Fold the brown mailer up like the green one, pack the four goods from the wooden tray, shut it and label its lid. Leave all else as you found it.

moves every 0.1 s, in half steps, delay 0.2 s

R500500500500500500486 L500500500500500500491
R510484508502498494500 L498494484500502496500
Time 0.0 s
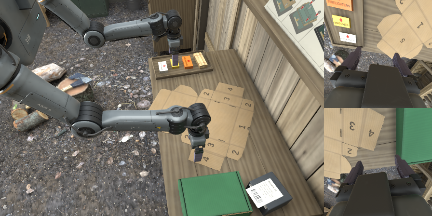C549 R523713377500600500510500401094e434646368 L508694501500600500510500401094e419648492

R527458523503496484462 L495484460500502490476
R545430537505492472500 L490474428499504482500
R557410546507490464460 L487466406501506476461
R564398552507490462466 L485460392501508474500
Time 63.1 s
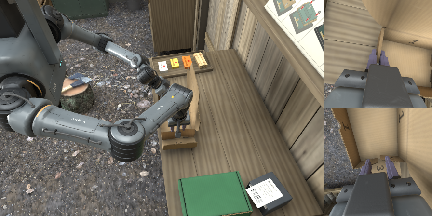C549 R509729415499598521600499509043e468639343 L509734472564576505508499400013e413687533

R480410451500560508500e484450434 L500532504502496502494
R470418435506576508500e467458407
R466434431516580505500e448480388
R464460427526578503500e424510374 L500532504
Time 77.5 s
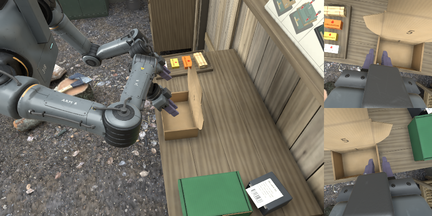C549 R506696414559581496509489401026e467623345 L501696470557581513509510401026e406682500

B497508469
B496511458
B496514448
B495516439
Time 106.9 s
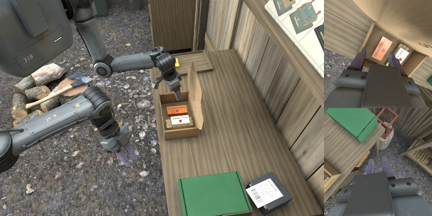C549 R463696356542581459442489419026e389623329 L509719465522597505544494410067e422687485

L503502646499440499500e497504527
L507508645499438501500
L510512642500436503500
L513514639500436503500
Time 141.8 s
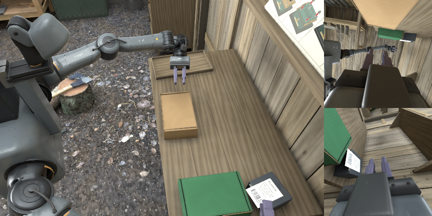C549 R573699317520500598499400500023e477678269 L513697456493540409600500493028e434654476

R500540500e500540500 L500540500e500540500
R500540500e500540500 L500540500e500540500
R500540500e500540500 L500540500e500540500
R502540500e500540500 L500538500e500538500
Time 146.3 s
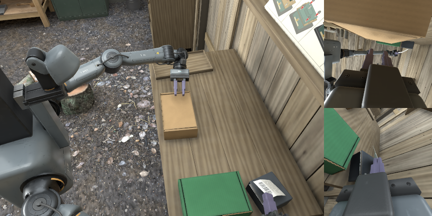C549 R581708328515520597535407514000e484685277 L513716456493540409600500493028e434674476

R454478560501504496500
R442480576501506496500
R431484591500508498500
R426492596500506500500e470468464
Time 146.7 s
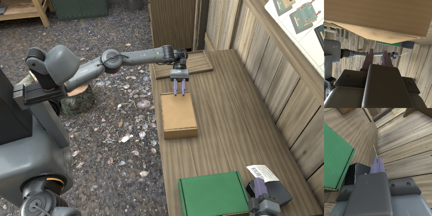C549 R574702340519519596533406513000e479674266 L513716456493540409600500493028e434674476

R424500597498504502500
R424504597498504502500
R424506595500504502500e497500495
R424512595499504504500
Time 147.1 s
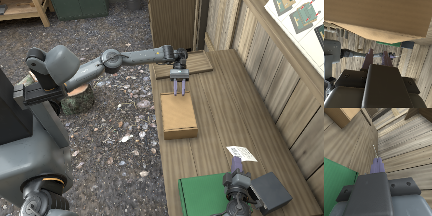C549 R558700361524520595533406512000e474666258 L513716456493540409600500493028e434674476

R424514595499506504500
R427514594500506502500
R427516594500506502500e521496530
R427516592499506504500e525496539
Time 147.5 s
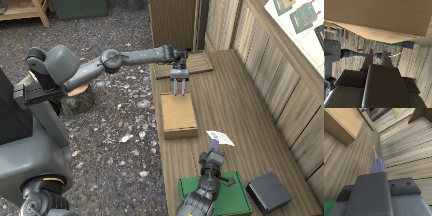C549 R541703382527521594536407511000e474666259 L513716456493540409600500493028e434674476

R427516590502508502500e529496550
R427514590502510502500e531502559
R430512586500510502500e531504563
R435508583500510500500e530504567
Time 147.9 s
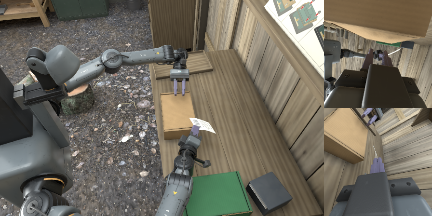C549 R525707402532521592538408508000e480666268 L513716456493540409600500493028e434674476

R440504576502510498500e527504572
R446502569502510498500e523504572
R451502562500510498500e519502569
R459498555500508498500
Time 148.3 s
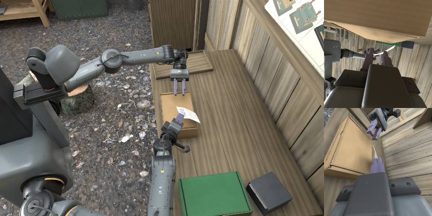C549 R511708419539521590539408505000e486666283 L513716456493540409600500493028e434674476

R469498543500506498500
R484500521
R495500505500502500500
R500500498
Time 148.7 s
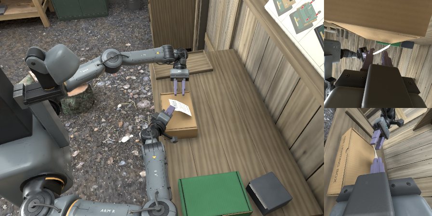C549 R503708430544520587537407502000e489667297 L513716456493540409600500493028e434674476

hold
hold
R500518500
R498538500499500504500
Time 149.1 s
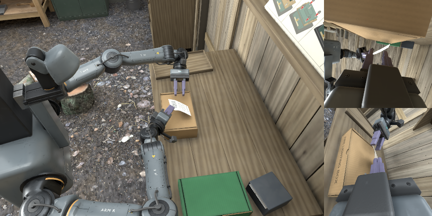C549 R503708430545520587538407502000e490667298 L513716456493540409600500493028e434674476

R494544499500500510500e500520508
R492536500501500516500 L501500496
R490530500498500520500 L501504472
R490528498498500520500 L502506445
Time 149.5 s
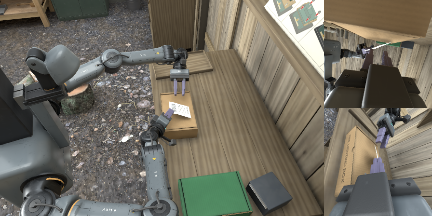C549 R502715430544522587542409502000e490671298 L513716456493540409600500493028e434674476

R490528498500500520500 L502512435
R494524499498500520500 L504518436
R498514500 L503526442
R500504500499500504500 L504532448
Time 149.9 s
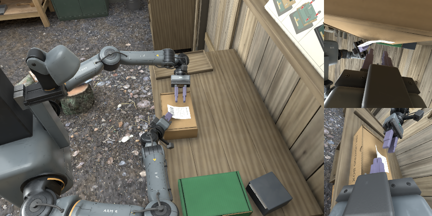C549 R500721430540529587556417502000e490674298 L514718445493540409600500493028e433672478

L502530470
R498498500500500500513 L500524490
L500518500
L498518500502500500500
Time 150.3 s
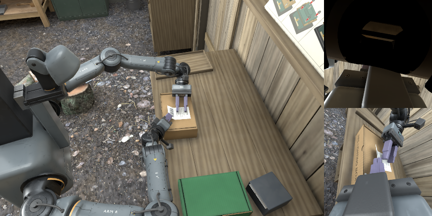C549 R500723430539531587559419503000e490674298 L515724436493540409600500493028e433673478

R498498500 L496518499
hold
hold
R494500497
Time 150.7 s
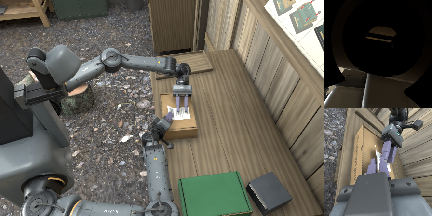C549 R500722430539531587559419503013e490674298 L515724436493540409600500493028e433674478

R488492479
R482482458e494480460
R477462451e490470449
R476442455500500500508e487462453 L495516495
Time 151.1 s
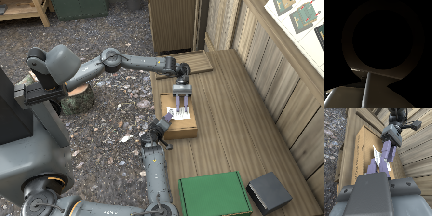C549 R498721428539531587559419503013e490674296 L515724436493540408600500493028e433674478

R475430459e483450450 L494502497
R477422459500500500540e479444449 L488490498
R479428449500500502540e473452440 L464486499
R480432443500500500540e468460435 L443492499
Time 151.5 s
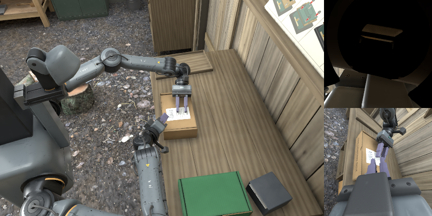C549 R494708417539531587558419503021e487665286 L514724436493540409600500493028e433674478

R481442441500500500540e464468434 L453508501
R482452444500500500537e463476438 L478518500
R493470464 L496520497
R498490487 L500518498
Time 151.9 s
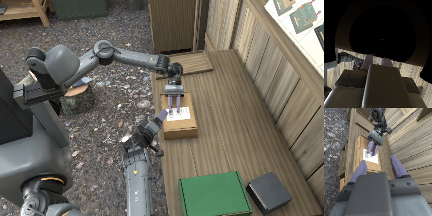C549 R489694405539531587559419503079e480656272 L505724436493541409600500493028e425669486

L500518502
L495518503
hold
hold
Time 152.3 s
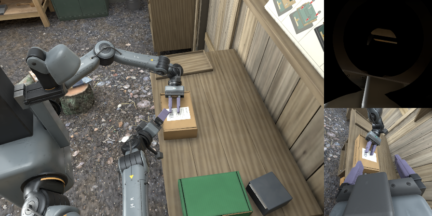C549 R489691402539531587558419503094e477655267 L506725436494540409600499492028e425670486

hold
R498500500
hold
L494512499503498505505
L493490507503500505500
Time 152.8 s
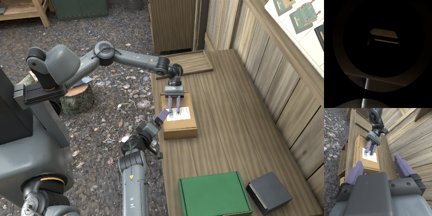C549 R489691402539531587558419503094e477655267 L506725436494540408600498492028e425670487

L490462520504504503529
L488432553502510500500
L481418586502514500540
L477416599500516500500
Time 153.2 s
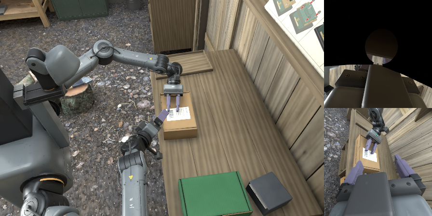C549 R488691402539531587559419503094e477655267 L504722437492540409600500491040e424668487

L475420595500516500525
L479434577500514500500e518482481
L485450558500512502500e518494479
L492472531
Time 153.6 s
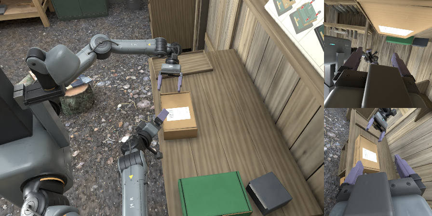C549 R488691402539531587559419503094e477655267 L499704457483541410598500481094e423660486

hold
hold
hold
hold
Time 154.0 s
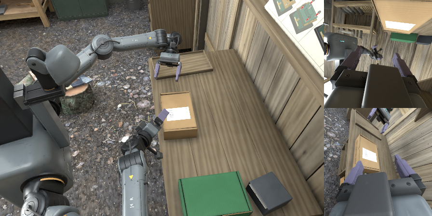C549 R489691402539531587559419503094e477655267 L497697465478541411597500476094e426659484

hold
L500500500
hold
hold
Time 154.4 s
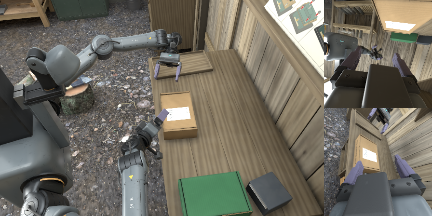C549 R488691402539531587559419503094e477655267 L497697465478541411597500476094e426659484

hold
hold
hold
hold
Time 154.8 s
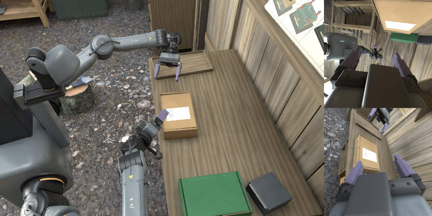C549 R488691402539531587559419503094e477655267 L497697465478541411597500476094e426659484

hold
hold
hold
hold
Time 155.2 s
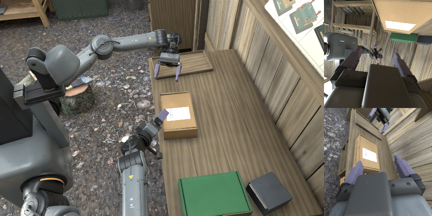C549 R488691402539531587559419503094e477655267 L497697465478541411597500476094e426659484

done
